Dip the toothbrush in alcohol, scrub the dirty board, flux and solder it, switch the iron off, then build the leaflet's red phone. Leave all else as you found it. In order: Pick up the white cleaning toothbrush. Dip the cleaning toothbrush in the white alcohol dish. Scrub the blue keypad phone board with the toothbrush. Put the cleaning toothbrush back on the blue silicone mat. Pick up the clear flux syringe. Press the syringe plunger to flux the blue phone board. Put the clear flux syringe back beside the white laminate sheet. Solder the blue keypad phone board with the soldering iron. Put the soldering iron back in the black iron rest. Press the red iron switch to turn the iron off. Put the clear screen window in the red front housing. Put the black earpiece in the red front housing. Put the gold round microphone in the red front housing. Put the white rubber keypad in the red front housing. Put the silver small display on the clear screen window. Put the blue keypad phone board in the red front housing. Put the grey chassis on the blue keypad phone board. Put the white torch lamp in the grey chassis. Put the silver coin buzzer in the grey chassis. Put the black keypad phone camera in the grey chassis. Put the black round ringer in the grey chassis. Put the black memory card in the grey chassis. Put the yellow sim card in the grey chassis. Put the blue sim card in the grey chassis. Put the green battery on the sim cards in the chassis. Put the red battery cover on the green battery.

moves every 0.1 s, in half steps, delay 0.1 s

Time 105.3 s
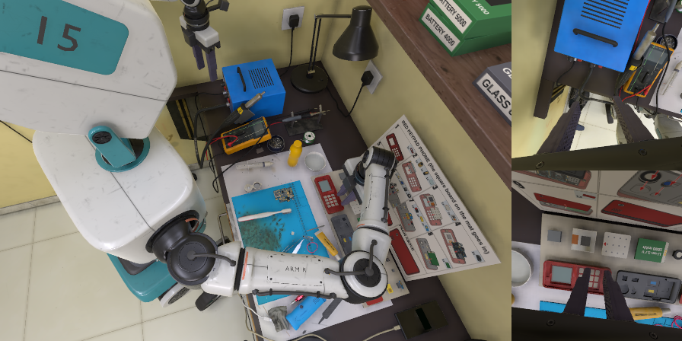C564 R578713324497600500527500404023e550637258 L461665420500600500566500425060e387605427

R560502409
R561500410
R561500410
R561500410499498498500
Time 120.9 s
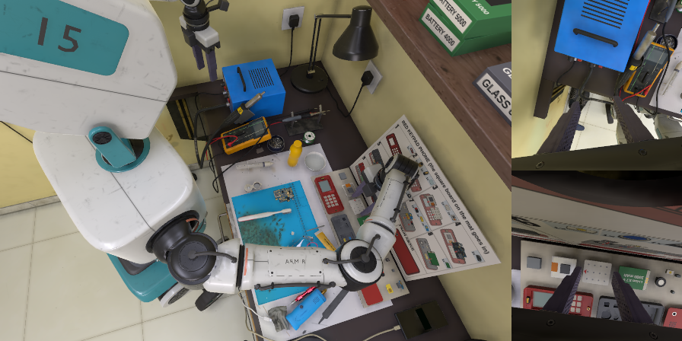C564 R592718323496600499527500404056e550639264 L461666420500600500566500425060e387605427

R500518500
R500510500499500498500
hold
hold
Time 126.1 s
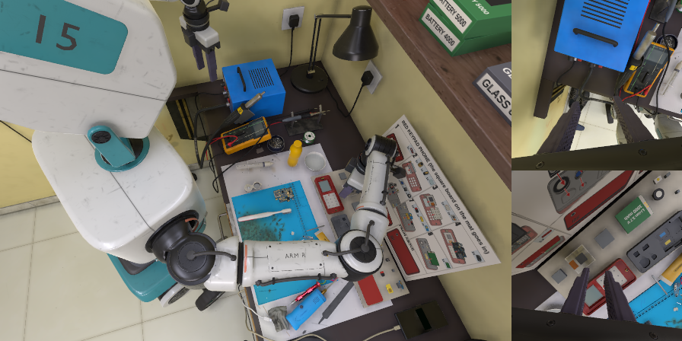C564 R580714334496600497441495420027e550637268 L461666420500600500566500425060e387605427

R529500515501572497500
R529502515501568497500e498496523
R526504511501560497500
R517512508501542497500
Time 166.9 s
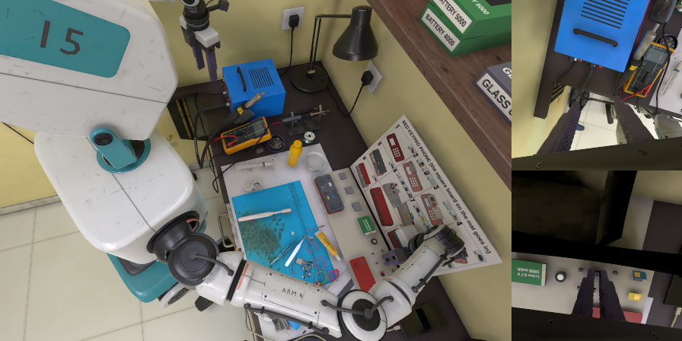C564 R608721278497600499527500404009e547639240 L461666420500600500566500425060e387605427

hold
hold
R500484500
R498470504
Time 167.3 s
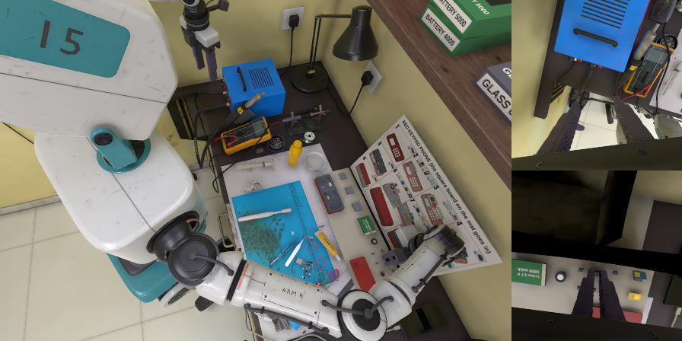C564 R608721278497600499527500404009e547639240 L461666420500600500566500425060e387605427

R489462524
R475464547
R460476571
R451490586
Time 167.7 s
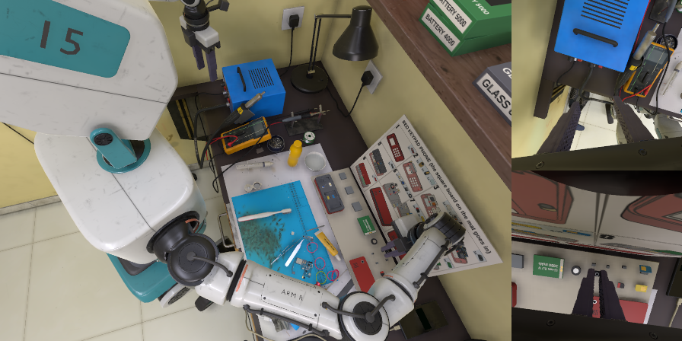C564 R604714285497600499527500404009e547636240 L461666420500600500566500425060e387605427

R447498591
R446498590e510494534
R447498591e511494543
R447498591e509494544
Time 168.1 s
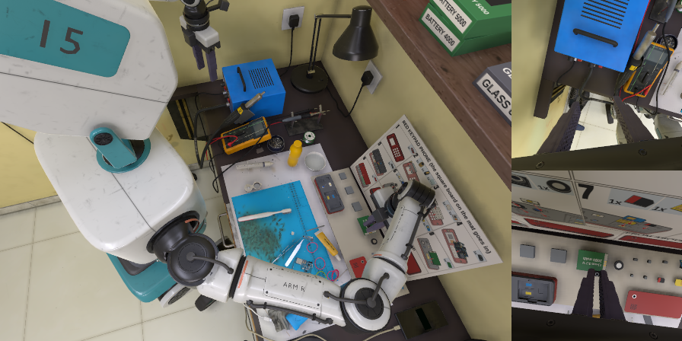C564 R592713305498600498527499404009e548636245 L461665420500600500566500425060e387605427

R447498591
R448496593
R447498591
R447498591
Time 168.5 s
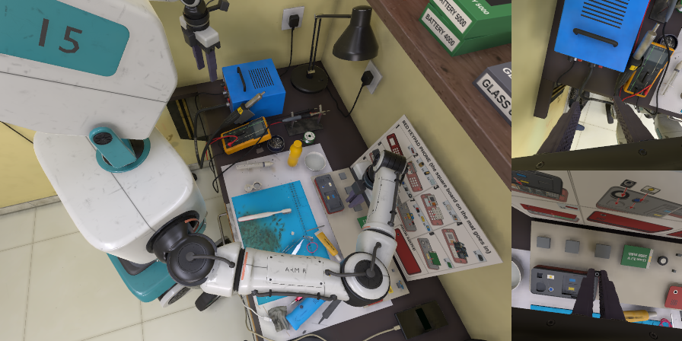C564 R581712325497600498527499404009e550635257 L461666420500600500566500425060e387605427

R447498591
R449500587e496496564
R462512567503500501500
R477524541
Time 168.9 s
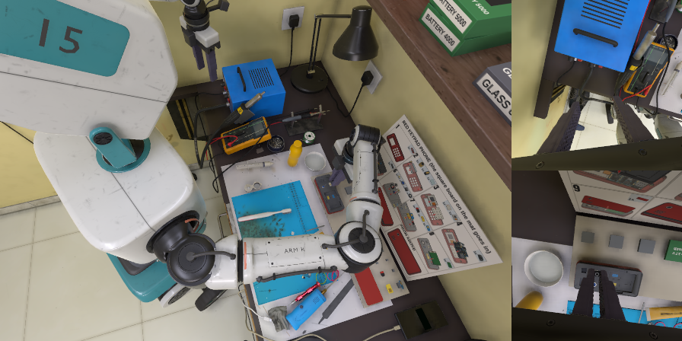C564 R570712344497600499527500404009e550636272 L461666420500600500566500425060e387605427

R489528519
R497522507
R500512500
hold
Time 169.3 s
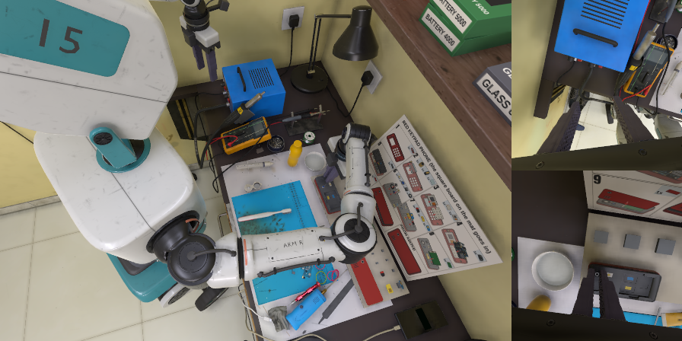C564 R567717348497600499527500404009e550638276 L461665420500600500566500425060e387605427

hold
hold
R498500501
hold
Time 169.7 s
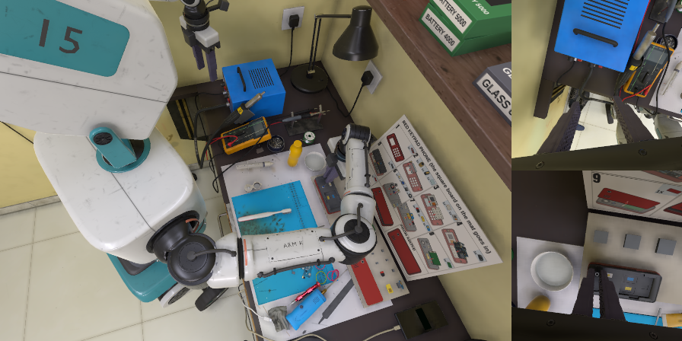C564 R567718347497600500527500404009e550638276 L461665420500600500566500425060e387605427

hold
hold
hold
hold
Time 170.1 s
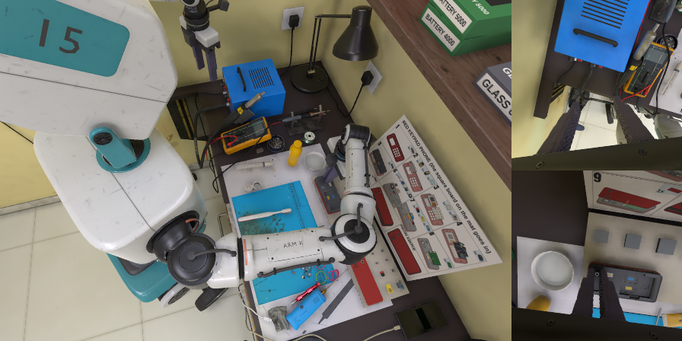C564 R567718348497600500527500404009e550638276 L461666420500600500566500425060e387605427

R500502500
hold
R500500500498502501505
hold
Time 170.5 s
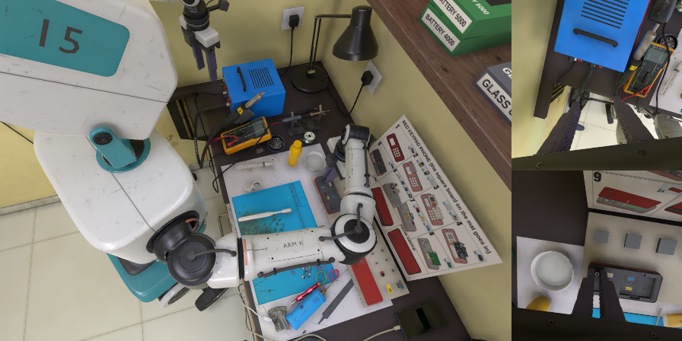C564 R567718348497600499527500404009e550638276 L461666420500600500566500425060e387605427

R500500500500500500500
hold
hold
hold
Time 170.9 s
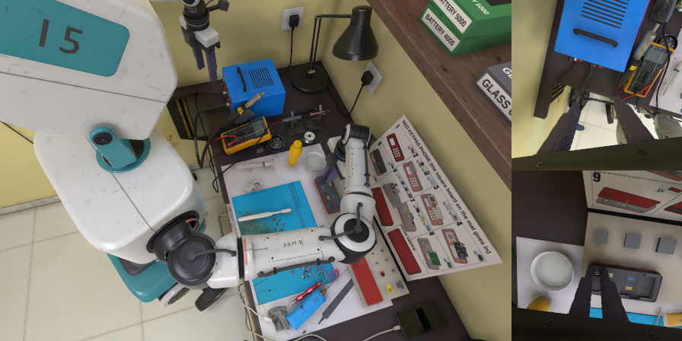C564 R567718348497600499527500404014e550638277 L461665420500600500566500425060e387605427

hold
hold
R502488496
R508476490500500500510
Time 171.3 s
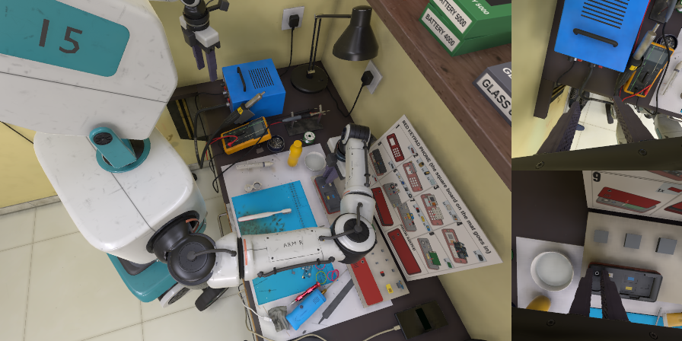C564 R567718347497600499527500404014e550638277 L461666420500600500566500425060e387605427

R522478467
R537486440
R548494424
R551498417e501492435
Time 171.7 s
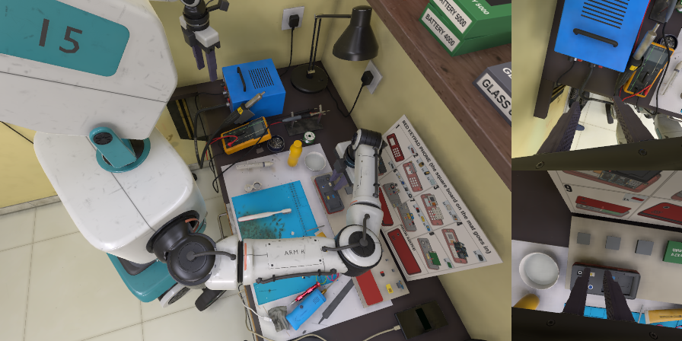C564 R573713338497600499527500404024e550637270 L461666420500600500566500425060e387605427

R552500414e498492437
R552500414e496494443
R553502413
R554500415
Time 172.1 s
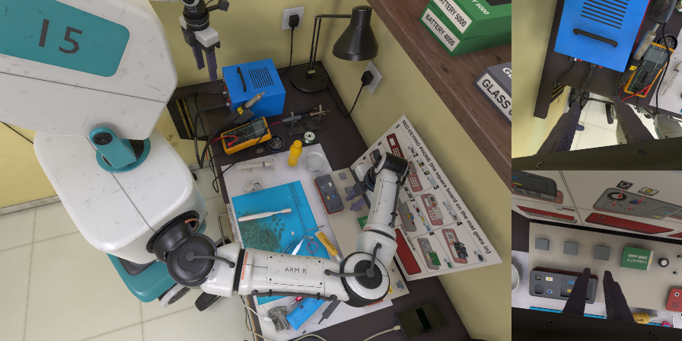C564 R585714320497600499527500404024e550635257 L461666420500600500566500425060e387605427

R553498416
R553500416
R551504420
R544506429
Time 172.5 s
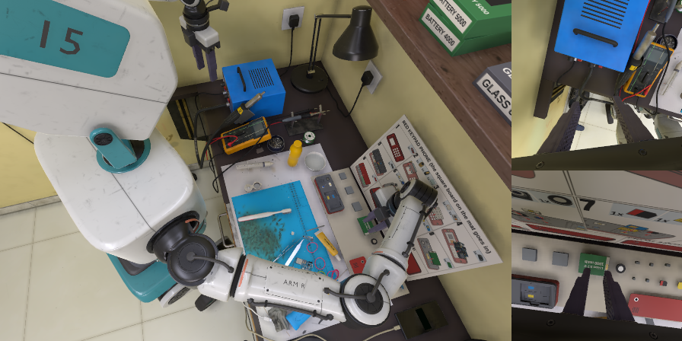C564 R596713301496600500527501404024e549636247 L461665420500600500566500425060e387605427

R527514454
R510520479
R503516493
R502506499
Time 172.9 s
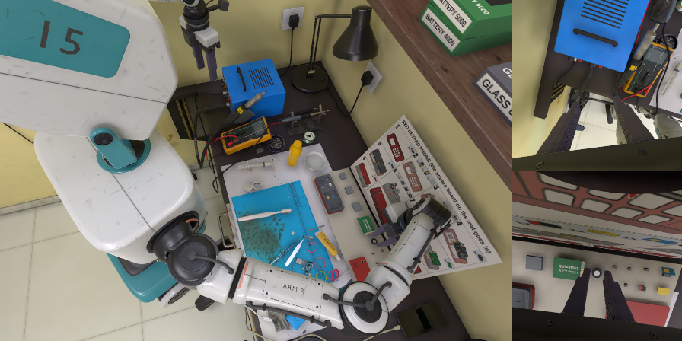C564 R601717293496600499527500404024e548638244 L461666420500600500566500425060e387605427

hold
hold
hold
R500508500e502496503
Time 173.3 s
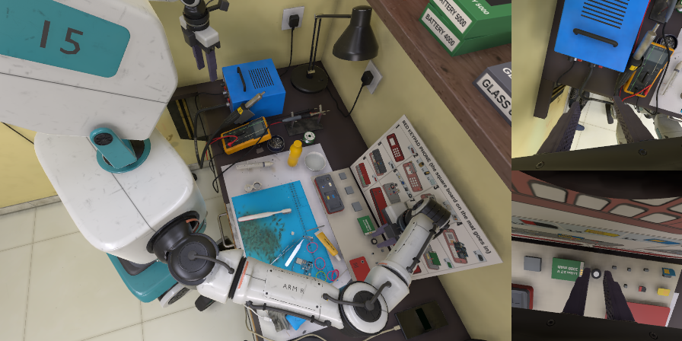C564 R601717293497600499527500404024e548638244 L461666420500600500566500425060e387605427

R498518501
R498520501
R498518501
R500510500
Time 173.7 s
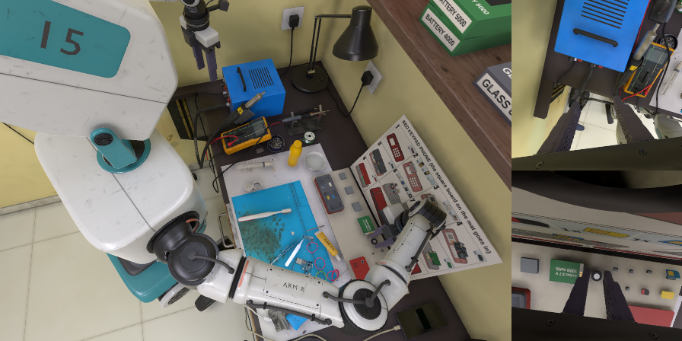C564 R601720293497600499527500404024e548638245 L461666420500600500566500425060e387606427

R500504500
hold
R500500500500500500492
hold
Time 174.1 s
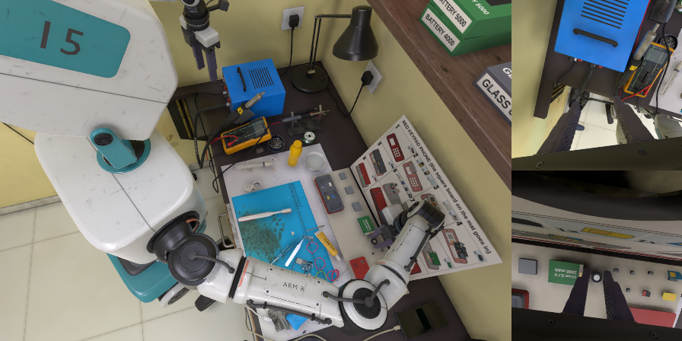C564 R601721293497600499527500404024e548639245 L461665420500600500566500425060e387606427

hold
hold
hold
hold
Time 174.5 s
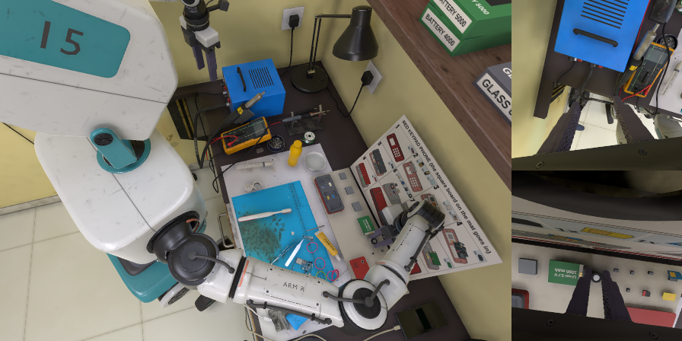C564 R601721293497600499527500404019e548639245 L461666420500600500566500425060e387606427

hold
hold
R500486500
R498472504
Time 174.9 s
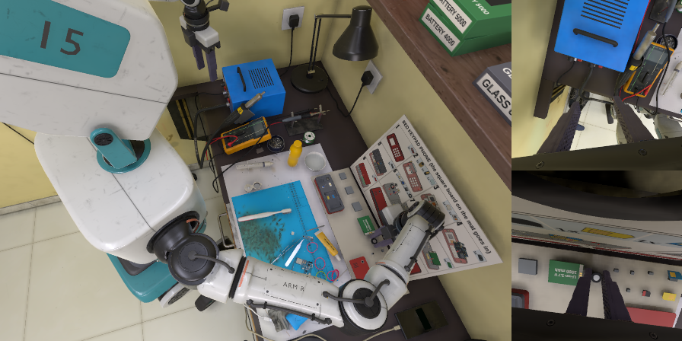C564 R601721293497600499527500404019e548639245 L461666420500600500566500425060e387606427

R488462518
R473462539
R456476562
R446490578
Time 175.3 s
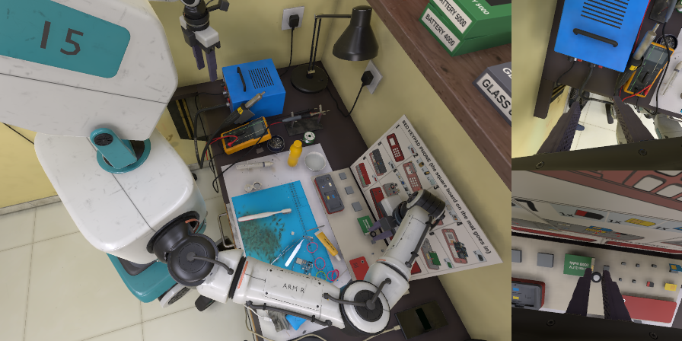C564 R597713299497600499527500404019e548636245 L461665420500600500566500425060e387606427

R441496581e507492529
R441498581
R441496581500500500500
R439498582
